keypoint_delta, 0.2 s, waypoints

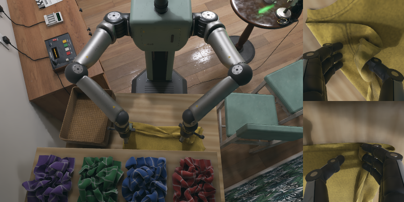R -175 1237 289, 0 100 3, 2 -3 100, 35, tips 0 -27 145, 23 25 147, 0 25 146, -23 25 146. L 170 1238 288, 3 100 3, -55 4 -83, 45, tips 0 32 145, 23 -30 146, 0 -31 147, -23 -30 147. Base. Camera 2008, -2 93 38, 100 3 0

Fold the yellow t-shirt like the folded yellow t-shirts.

R500500495500500496500500505t500500499i500501500m500500500r500501500 L496501493497500496502499504t500500500i500500500m500500500r500500500
